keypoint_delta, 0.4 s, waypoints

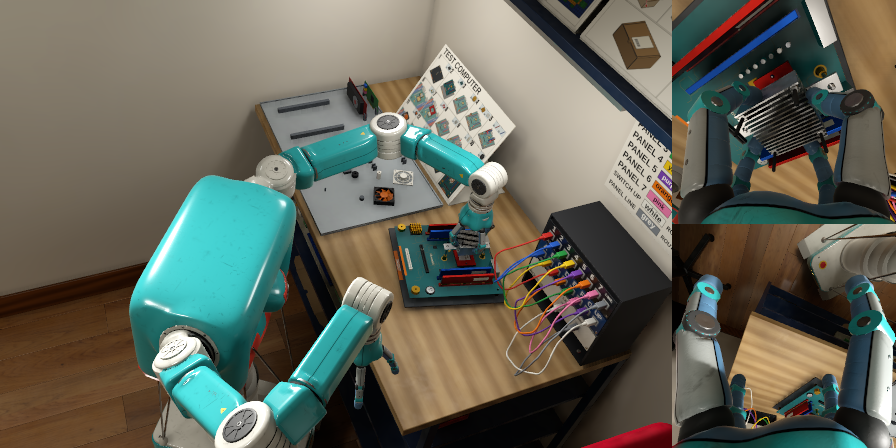R 100 1085 625, 0 100 -1, 0 1 100, 126, tips 0 -73 123, 72 0 123, 0 72 123, -72 0 123. L 410 1220 1086, 0 100 1, 94 0 34, 56, tips 0 34 123, 35 0 123, 0 -35 123, -35 0 123. Base. Camera 1326, 4 73 68, 100 -5 0

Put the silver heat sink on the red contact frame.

R500500500r500500500 L500513500487500495514500504t500478492i469500487m500532487r531500487 B500500500
